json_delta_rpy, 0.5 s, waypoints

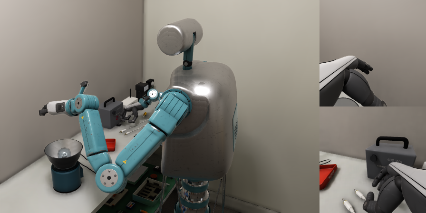R 460 -276 38, 4 66 -75, 100 -6 0, 8, tips 17 30 106, 18 64 108, 6 44 74. L 547 212 314, 45 -70 -55, -84 -54 -1, 96, tips 15 12 123, 21 -106 124, 4 -106 125. Base. Camera -183 1228 878, 26 -87 -41, -95 -30 4

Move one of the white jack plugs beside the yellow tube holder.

{"right": {"position": {"x": 6.4, "y": 29.7, "z": -37.9}, "rotation": {"roll": 0.6, "pitch": -0.2, "yaw": -0.1}, "thumb": {"thumb_x": 0.0, "thumb_y": -0.1, "thumb_z": 0.0}, "index": {"index_x": -0.3, "index_y": 0.3, "index_z": -0.3}, "middle": {"middle_x": -0.1, "middle_y": 0.1, "middle_z": -0.6}}, "base": {"forward": -0.1, "left": 0.0, "turn_left": 0.0}}
